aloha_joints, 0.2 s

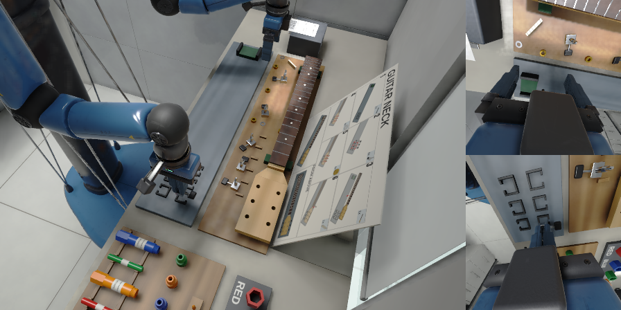R joints 0 -3 112 0 -110 -89, 411 -215 73, 0 0 -100, 100 -1 0, 6. L joints 18 10 99 0 -110 -18, 472 345 88, 0 0 -100, 0 -100 0, 94. Torso joints 725. Base. Camera 631 -537 742, -16 55 -82, 94 33 3
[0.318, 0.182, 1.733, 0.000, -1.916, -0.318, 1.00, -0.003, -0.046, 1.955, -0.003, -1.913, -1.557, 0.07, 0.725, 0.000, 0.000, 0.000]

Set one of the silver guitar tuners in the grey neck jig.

[0.318, 0.182, 1.734, 0.000, -1.916, -0.319, 1.00, -0.004, -0.052, 1.930, -0.005, -1.883, -1.557, 0.00, 0.725, 0.000, 0.000, 0.000]
